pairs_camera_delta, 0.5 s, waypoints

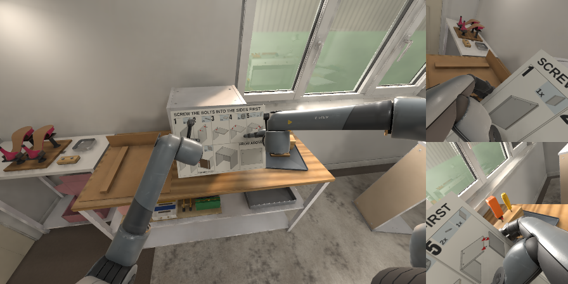R 200 -33 696, -48 -3 88, 87 -11 48, 96, tips 17 -11 122, 28 99 125, 6 105 125, -18 105 121. L -124 -2 660, 25 -10 96, 96 -5 -26, 96, tips 17 12 122, 28 -100 125, 6 -105 124, -18 -105 121. Base. Head -9 39. Camera 1442, 0 -77 -63

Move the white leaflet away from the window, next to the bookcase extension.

R: position x=-6 y=+55 z=+44 rotation rx=+0.1 ry=-0.5 rz=-0.6 grip=-14 thumb thumb_x=+0 thumb_y=+0 thumb_z=+0 index index_x=-2 index_y=-10 index_z=+3 middle middle_x=+0 middle_y=+1 middle_z=+0 ring ring_x=+0 ring_y=+0 ring_z=+0 | L: position x=+6 y=+54 z=+43 rotation rx=+0.1 ry=+0.4 rz=+0.6 grip=-13 thumb thumb_x=+0 thumb_y=+1 thumb_z=+0 index index_x=-2 index_y=+11 index_z=+2 middle middle_x=+0 middle_y=+0 middle_z=+0 ring ring_x=+0 ring_y=+0 ring_z=+0
